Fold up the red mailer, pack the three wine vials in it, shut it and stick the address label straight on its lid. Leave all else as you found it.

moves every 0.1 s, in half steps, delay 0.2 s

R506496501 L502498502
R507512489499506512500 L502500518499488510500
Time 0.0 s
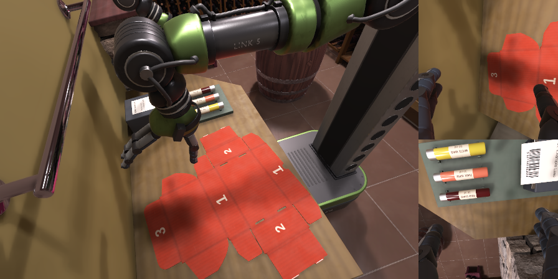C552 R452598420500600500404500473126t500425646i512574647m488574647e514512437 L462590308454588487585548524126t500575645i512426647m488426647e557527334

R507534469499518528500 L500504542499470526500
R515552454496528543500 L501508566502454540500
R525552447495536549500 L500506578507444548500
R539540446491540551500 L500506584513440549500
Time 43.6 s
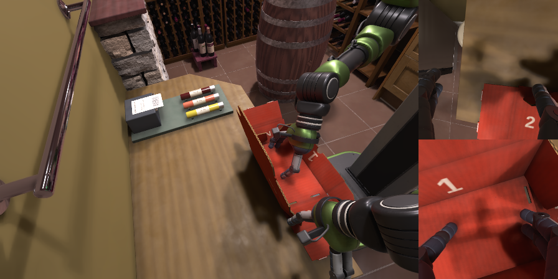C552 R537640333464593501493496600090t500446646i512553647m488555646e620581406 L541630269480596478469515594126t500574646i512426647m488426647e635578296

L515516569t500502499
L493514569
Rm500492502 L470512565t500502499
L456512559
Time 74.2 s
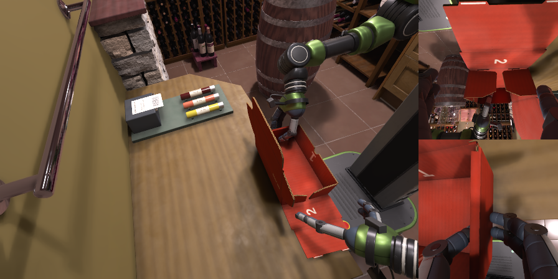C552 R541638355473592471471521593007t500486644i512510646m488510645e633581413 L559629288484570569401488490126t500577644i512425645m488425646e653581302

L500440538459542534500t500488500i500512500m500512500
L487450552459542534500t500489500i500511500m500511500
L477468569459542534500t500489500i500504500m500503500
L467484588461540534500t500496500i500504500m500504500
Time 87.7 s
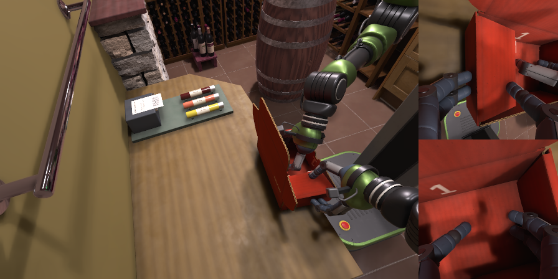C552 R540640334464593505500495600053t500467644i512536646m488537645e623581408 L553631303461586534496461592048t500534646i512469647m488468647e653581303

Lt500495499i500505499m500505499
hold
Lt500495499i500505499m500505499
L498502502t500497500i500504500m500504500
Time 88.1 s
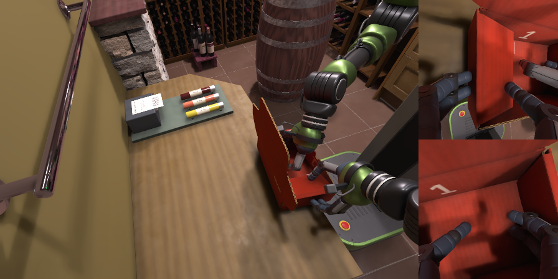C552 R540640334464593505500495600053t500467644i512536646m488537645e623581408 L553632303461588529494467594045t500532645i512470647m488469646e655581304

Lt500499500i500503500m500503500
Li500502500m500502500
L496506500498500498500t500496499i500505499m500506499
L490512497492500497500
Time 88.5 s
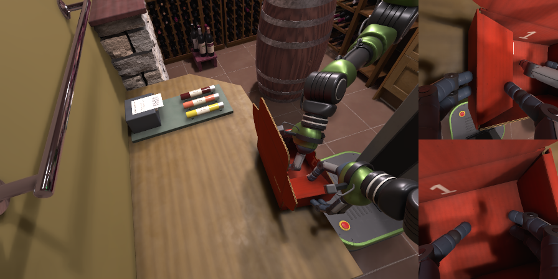C552 R540640334464593505500495600053t500467644i512536646m488537645e623581408 L553632303461588528494467594044t500531645i512470647m488469646e655581304

L485520495483500496500
L481524494479500496500m500504500
L481524494478498496500
L485522495476496496500t500496500i500503500m500503500
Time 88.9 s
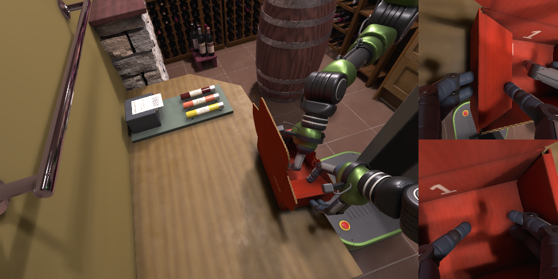C552 R540640334464593505500495600053t500467644i512536646m488537645e623581408 L552633303463590524493472596040t500530645i512473646m488472645e654581304

L492518497476494496500t500496500i500503500
L496516498476492496500m500502500
L496514498479492496500t500497500i500503500m500503500
Lt500497500i500503500
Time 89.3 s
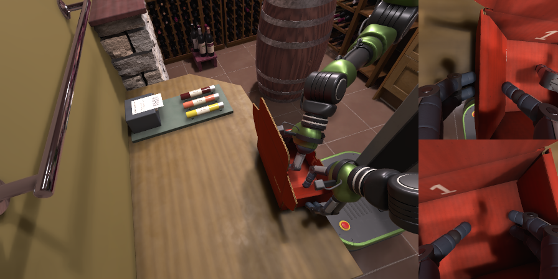C552 R540640334464593505500495600053t500467644i512536646m488537645e623581408 L550637302464593512491484598035t500527644i512475646m488475646e654581304

Lt500496500i500503500m500503500
Lt500496500i500504500m500503500
Lt500495499i500505499m500504499
L498502498t500494499i500506499m500506499
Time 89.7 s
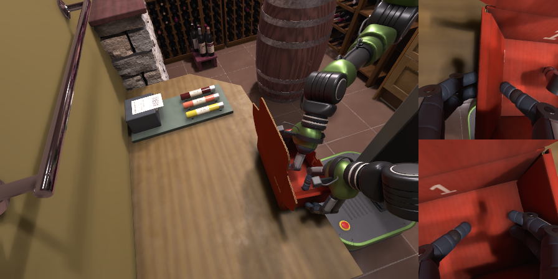C552 R540640334464593505500495600053t500467644i512536646m488537645e623581408 L550638302465594504488491599030t500524644i512477646m488477646e655581304

Lt500493498i500507499m500506499
Lt500493498i500507499m500507499
Lt500493498i500508498m500507499
L498500498504502502500t500492498i500509498m500508498
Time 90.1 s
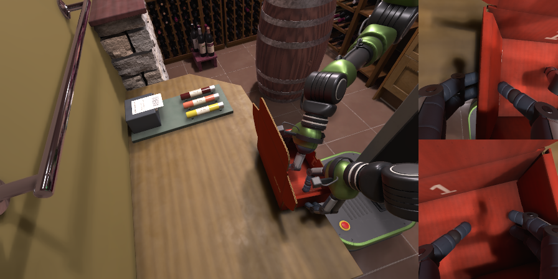C552 R540640334464593505500495600053t500467644i512536646m488537645e623581408 L550638301465594504488492599024t500521644i512480646m488479645e655581304

L500500498508502501500t500492498i500509498m500509498
L500500496512504503500t500491497i500510497m500510497
L500500496512504503500t500490497i500511497
L499498494514506503500t500489496i500511497m500510497
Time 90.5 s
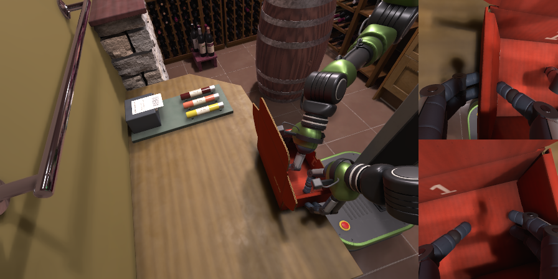C552 R540640334464593505500495600053t500467644i512536646m488537645e623581408 L550638301465593506489490599020t500519644i512481646m488481645e654581304

L500498496514506503500t500488496i500511497m500510497
L499498494514504503500t500487495i500512496m500511497
L501498494512504503500t500486495m500511497
L501498494512504503500t500484494i500512496
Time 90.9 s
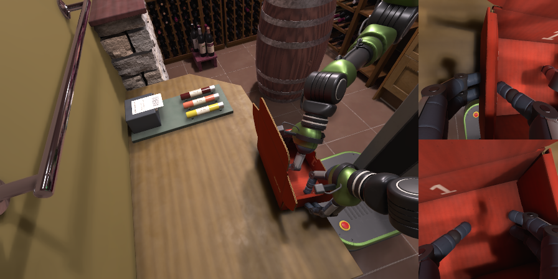C552 R540640334464593505500495600053t500467644i512536646m488537645e623581408 L550638300464592513491482598018t500519644i512483645m488483645e653581303

L501498494512506501500t500483493i500512496m500511496
L501498494514506501500t500482492i500512496m500511496
L501498492514506503500t500482492i500513496m500512496
L501496494514504503500i500514496m500513496
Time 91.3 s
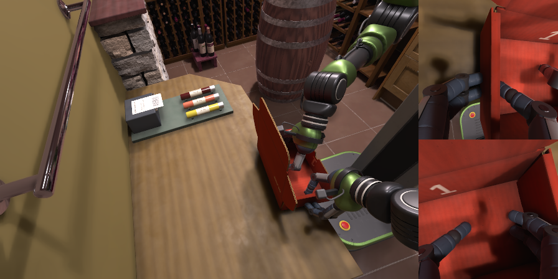C552 R540640334464593505500495600053t500467644i512536646m488537645e623581408 L550638300463591520494476597014t500517644i512485645m488485645e652581303

L501496494512504503500t500485493i500514495m500513496
Lt500486493i500514494m500513495
Lt500484493i500514494m500514495
Lt500483492i500515494
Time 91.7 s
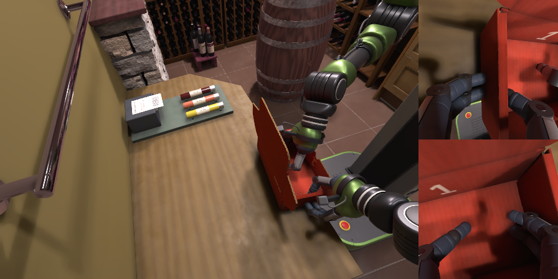C552 R540640334465593505500495600053t500467644i512536646m488537645e623581408 L550638299463589527496469595006t500512643i512489645m488489644e650581301

Li500514494m500513495
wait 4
L502494500
L504494500
hold
Lt500480490i500516493m500515493
L502494500t500477487i500518491m500518491
Lt500475485i500521490m500520490
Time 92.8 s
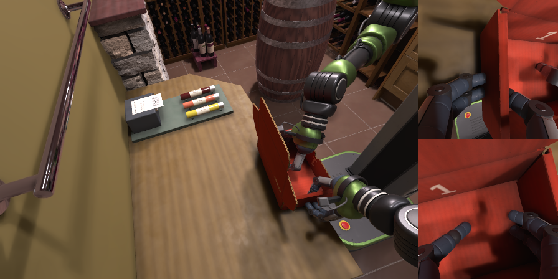C552 R540640334465593505500495600053t500467644i512536646m488537645e623581408 L551638299463588528497468595005t500512643i512490645m488490645e649581301

hold
Lt500474485m500521490
R505510506 L502496500494498499500
R505490506 L500498502481494496500
R482466502500496500500 L494498501478490496500
R448438499500486500500 L484498500484490498500t500479490i500517493m500516493
R418420486492482499500m500501501 L476500498492490499500t500481491i500515494m500514494
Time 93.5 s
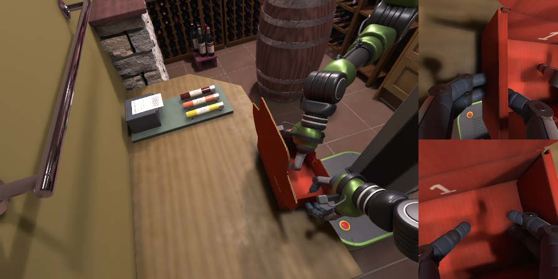C552 R540639335465594505500495600054t500465644i512535646m488537646e623581408 L550638299463590523495473596004t500512643i512490645m488490645e650581302

R406420469481482496500t500498501i500505500m500502501 L469502493496492500500t500478488i500517491m500515492
R419436454469488491500i500507500 L467504493498492500500t500475485i500520489m500517491
R442458440459496488500i500503500m500501500 L463502496500492500500t500474485i500521489m500520490
R463478435454502485500 L464500498500492500500t500478488i500519490m500518491
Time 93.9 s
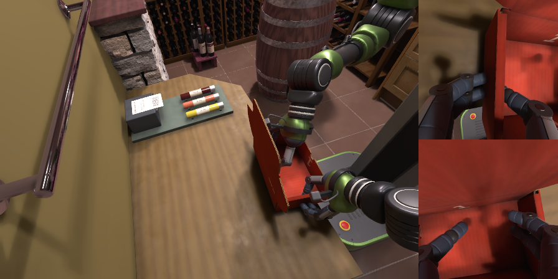C552 R528629332466594497492500600059t500461645i512537646m488538647e616581403 L546638298463592516490479597004t500512643i512490645m488490645e650581302

R477488432450506485500 L466500497500492500500t500483492i500515493m500514494
R483496429450506483500i500499500 L466500497500492500500t500484492m500513494
R484498425450508485500 L466498497500492500500t500481490i500517491m500516492
R492504422458506486500 L464500498500492500500t500484492i500515493m500514494
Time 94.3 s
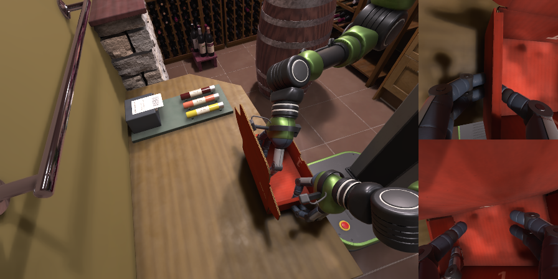C552 R522625321473593474493525597060t500461646i512539646m488538647e609579399 L540638297463592514485479597004t500511643i512490645m488490645e646580301

R504508419471506491500 L464498498500492502500
R511508435 L472498497
R512506459 L484498498
hold
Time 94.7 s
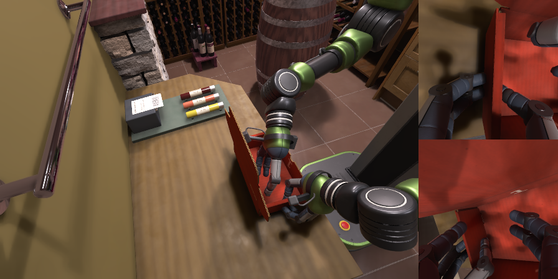C552 R521626308479587456499545589060t500461646i512538646m488538647e605578397 L534638297462592512481479596004t500511643i512490645m488490645e641580299

hold
hold
hold
hold
hold
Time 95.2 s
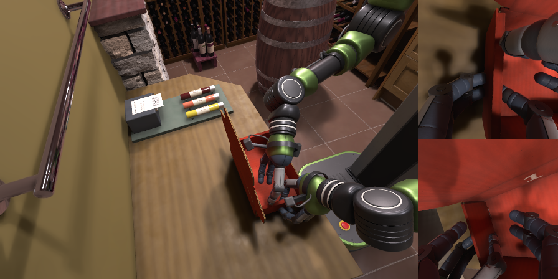C552 R522626304479587455500546589060t500461646i512538646m488538647e604577395 L533638296461592512480479596004t500511643i512490645m488490645e639579299

R504498502 L502500502
R506496503
hold
R504498502
L502500502
hold
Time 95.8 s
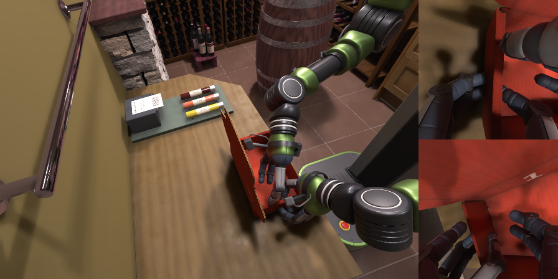C552 R522626304479587455500546589060t500461646i512538646m488538647e604578395 L533638297461591512480479596004t500511643i512490645m488490645e640579299

hold
Lt500486494i500513494m500513494
Lt500490497i500510496m500510496
Lt500493498i500508497m500508497
Lt500493498i500507497m500506497
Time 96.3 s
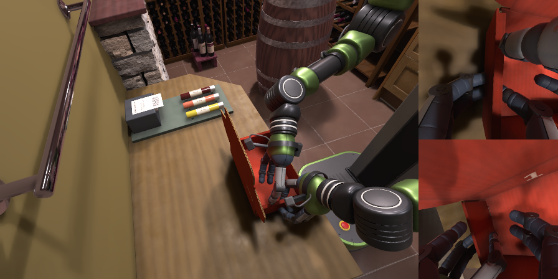C552 R522626304479587455499546589060t500461646i512538646m488538647e604578395 L533638297461591512480479596004t500512643i512490645m488490645e640579299

Lt500495498i500505498m500504498
Lt500494498m500505498
Lt500493498i500506498m500506498
Lt500492498
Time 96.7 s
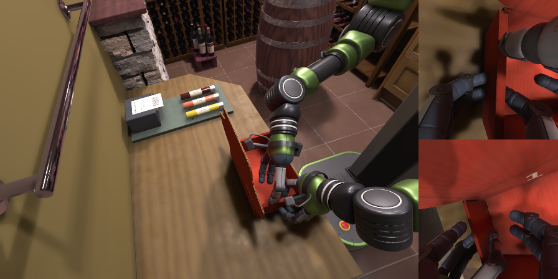C552 R522626304479587455499546589060t500461646i512538646m488538647e604578395 L533638297461591512480479596006t500513644i512490645m488490645e640579299

R502500502
R504508502500504500500
R506516501500508500500
R506520501 Lt500494498m500506498
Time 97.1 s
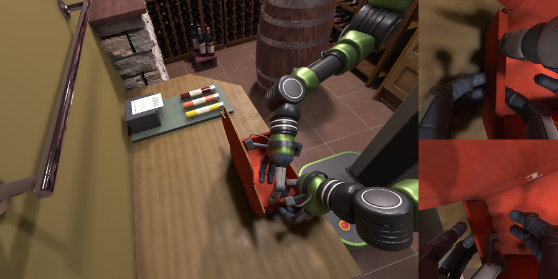C552 R522626304479587455500546589060t500461646i512538646m488538647e604578395 L533638297461591512480479596006t500513645i512490645m488490645e640579299

R504520502
R502520502
R500520502
R500522504
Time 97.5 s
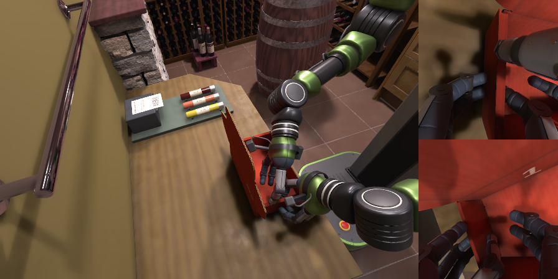C552 R523629304477587455502546589060t500460646i512538646m488538647e605578396 L533638297461591512480479596006t500513645i512490645m488490645e640580299

R500526504t500502500
R500532504
R502534502t500505500
R502534502t500507500
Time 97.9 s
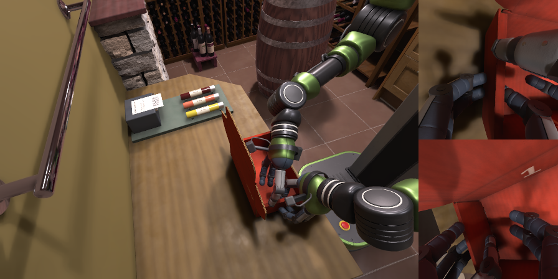C552 R523631304477586454502548588064t500457645i512538646m488538647e605578396 L533638297461591512480479596006t500513645i512490646m488490645e639579299

Rt500510500
Rt500512501 Lm500506498
Rt500514501
Rt500516501
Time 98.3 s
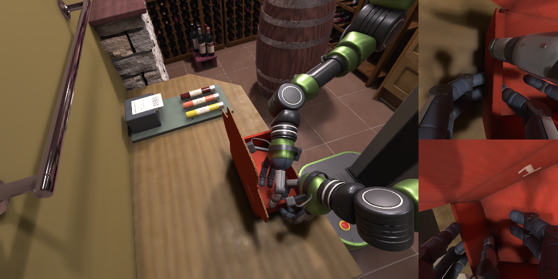C552 R523632304476585452502550587068t500453644i512538646m488538647e605578396 L533638296461591512480479596006t500512645i512490646m488489646e639579299

Rt500517501
Rt500518501
Rt500519500 Lt500496498i500505498m500504498
Rt500519500 L500500502t500499499i500502499m500501499
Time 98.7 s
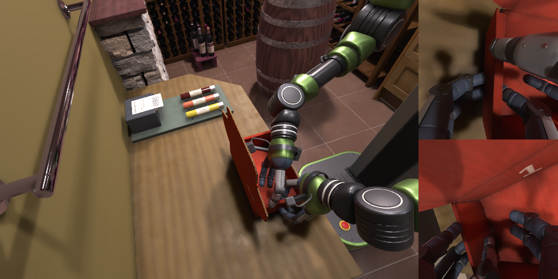C552 R523631304476584452502550586066t500455645i512538646m488538647e605578396 L533638297461591512480479596006t500513645i512490646m488489646e639579299

Rt500519500 L500496502t500501500i500499500m500499500
Rt500519500 L500494500t500502500i500498500m500498500
L500490500t500503500i500497500m500497500
Rt500519499 Lt500504500i500496500m500496500
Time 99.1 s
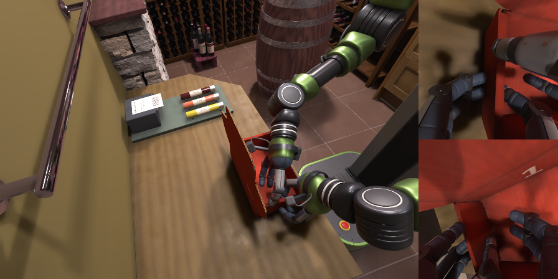C552 R523631304476584451502551586063t500458645i512538646m488538647e605578396 L533638297461591512480479596008t500514645i512489646m488488646e639579299

Lt500509500i500489500m500490500
Rt500519499 Lm500491501
Lt500506501m500493501
Rt500519499 Li500496501
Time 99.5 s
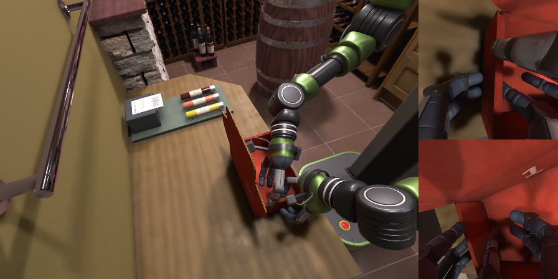C552 R523631304476584451502551586061t500460646i512538646m488538647e605578396 L533637297461591512480479596022t500521645i512482646m488482646e639579299

Lm500498500
hold
Rt500519499
hold
L496502498
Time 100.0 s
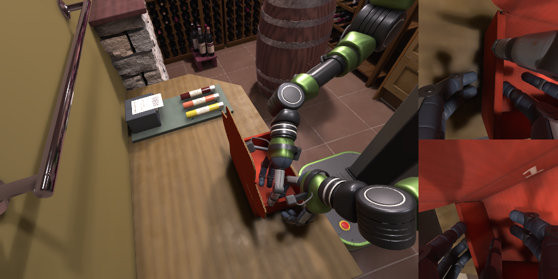C552 R522631304476584451502551586060t500460646i512538646m488538647e605578396 L533637297461591512480479596031t500525646i512476647m488476646e639579299

hold
Rt500519498
hold
hold
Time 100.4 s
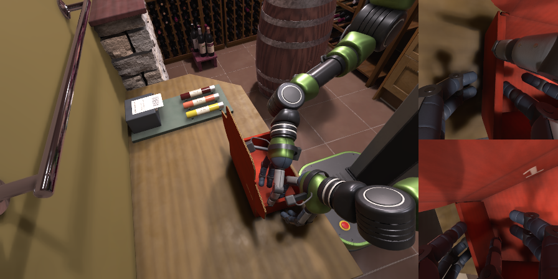C552 R522631304476584451502551586060t500461646i512538646m488538647e605578396 L533637297461591512480479596032t500525646i512476647m488476646e639579299

R504502504 L504488500
R505470508 L508474499
R517438526512500497500 L510462499
R528418554512500499500t500512498 L512456501
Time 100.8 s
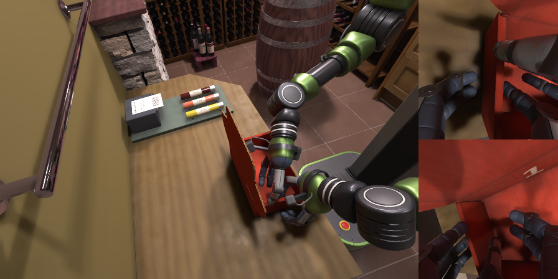C552 R522630304476585452502550587057t500463646i512538646m488538647e605578396 L533636297461591512480479596032t500525646i512476647m488476646e639579299

R527420586516504500500t500498500 L516452502500500500500
R515440613524508500500t500486501 L518452502
R501460629530510499500t500484502 L518452496
R492472636534512499500 L515454490
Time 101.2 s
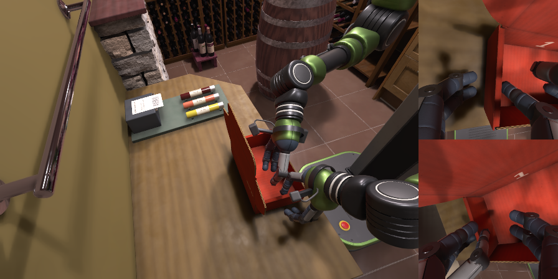C552 R525619313477588458503543590045t500475644i512538646m488538647e610579400 L534629296461591512480479596032t500525646i512476647m488476646e642580300

R488480638536512498500t500494500 L516454476
R488480638536512500500 L517456466
R488482638536512500500 L518454456498502502500
R486480638534514501500 L515456452496504504500
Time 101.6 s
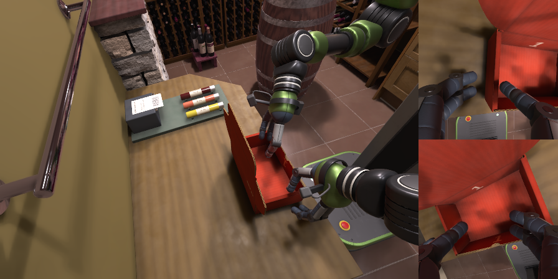C552 R525615334475594476509527596059t500461646i512538646m488538647e615580405 L537622294462591512480479596032t500525646i512476647m488476646e643580300

R478484637532520497500 L509456451493510511500
R463490632528530495500 L501458454490514517500
R442500620521544492500 L494462458486518522500
R422510606513556491500 L488466463484520524500
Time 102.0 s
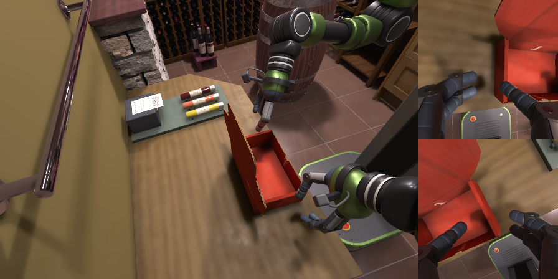C552 R522612356474597495517510598060t500461645i512538646m488538647e617581407 L539615287459590512484480597032t500525646i512476647m488476646e643580298

R409516590503566490500 L485470467484522524500
R401520578497572490500 L483474472484522524500
R397522571495576490500 L483474472482522524500
R396524567493576493500 L483476474483522526500
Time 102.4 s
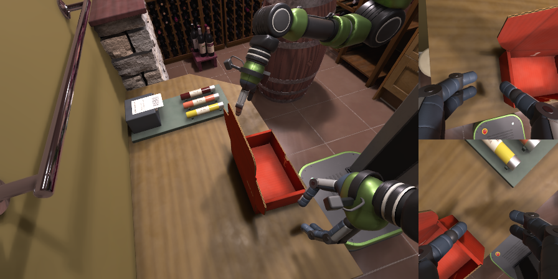C552 R510614373481598507546502589060t500461645i512538646m488538647e612580406 L536610281449585510497487599032t500525646i512476647m488476646e642580297

R396524565493576493500 L483476474483522526500
R396524565493576493500 L483476474485522526500
R394524565493578493500 L483474474485522526500
R400522560493574493500 L483476476484522524500
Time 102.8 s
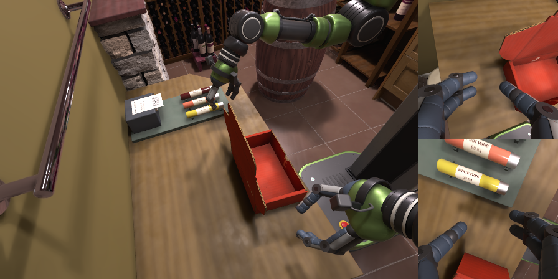C552 R494618383490599510578502562060t500461645i512538646m488538647e599577405 L533606276439578509510496599032t500525646i512476647m488476646e640579295

R426516546496554496500 L488482481488516517500
hold
R485502512498512500500
hold
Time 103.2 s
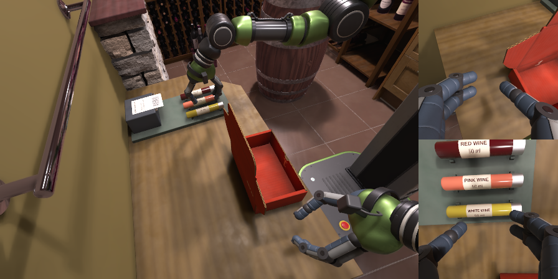C552 R480621392498600509595499531060t500461645i512538646m488538647e584572405 L530603273431571510520505598032t500525646i512476647m488476646e638579293

hold
hold
hold
hold
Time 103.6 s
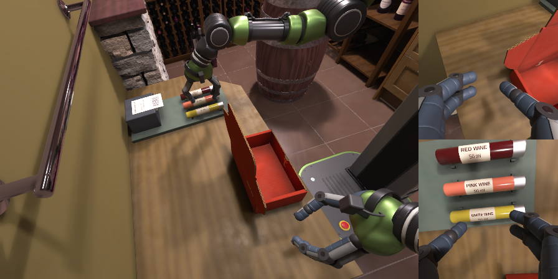C552 R479621393498600508596500528060t500461645i512538646m488538647e583571405 L530602272430571510521506598032t500525646i512476647m488476646e638579293

L504498502
hold
hold
hold
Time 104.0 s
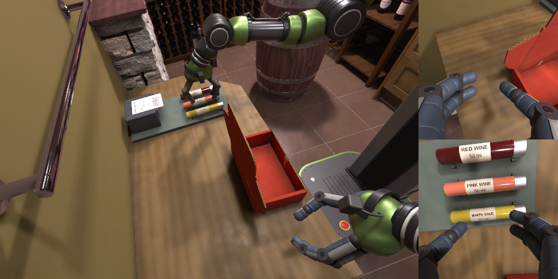C552 R478622393498600508596500528060t500461645i512538646m488538647e582571405 L530602272430571510521506598032t500525646i512476647m488476646e638579293

hold
Ri500501500
Rt500490501i500510501m500510501
Rt500469499i500532499m500530499
Rt500450490i500546492m500551489
Rt500452483i500552481m500551482
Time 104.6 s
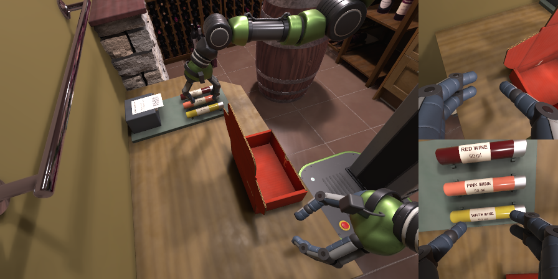C552 R478622393498600508596500528064t500459646i512540647m488540647e583571405 L530602272430571510521506598032t500525646i512476647m488476646e638579293

Rt500465482i500536482
Rm500518489
hold
hold
